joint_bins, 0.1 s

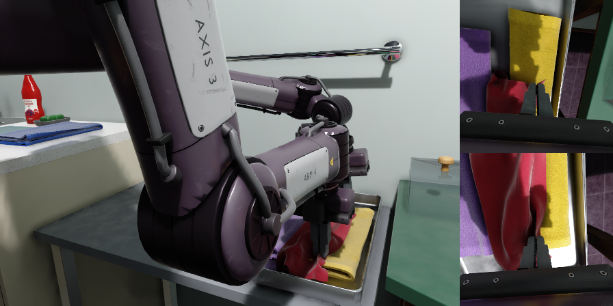R joints 10 -1 -24 81 -24 -86 24, 470 -36 766, 8 1 -100, 41 -91 2, 2. L joints 47 -2 -32 38 -53 -59 -76, 615 22 797, 13 -13 -98, 45 -88 17, 2. Torso joints 785. Base. Camera 21 -429 1104, 53 81 -25, 83 -55 -4

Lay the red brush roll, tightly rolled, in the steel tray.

128 129 126 130 129 127 129 9 128 128 128 128 128 128 128 9 128 128 128 128
